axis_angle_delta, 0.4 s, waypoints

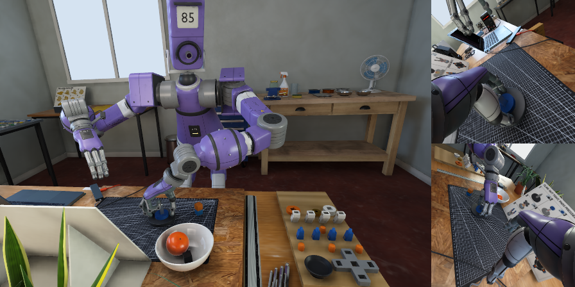R 416 -258 171, 0 -1 -100, 70 71 -1, 96, tips 15 -12 123, 21 106 124, 4 106 125, -13 107 122. L 468 -39 39, -3 0 -100, -4 100 0, 53, tips 15 -12 125, 24 -80 125, 7 -82 125, -10 -40 62. Base. Camera 1081 223 479, -94 -11 -32, -11 99 -4

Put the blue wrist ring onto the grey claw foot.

right rotation: 0.90 -0.43 0.02 0.6; thumb: 0.0 0.0 0.0; index: 0.0 0.0 0.0; middle: 0.0 0.0 0.0; ring: 0.0 0.0 0.0
left position: 0.0 0.0 0.3; rotation: -0.02 -0.44 -0.90 0.3; gripper: 5.4; thumb: 0.0 0.0 0.0; index: 0.0 0.0 0.0; middle: 0.0 -0.1 0.0; ring: 0.0 0.0 0.3
base: 0.0 0.0 0.0
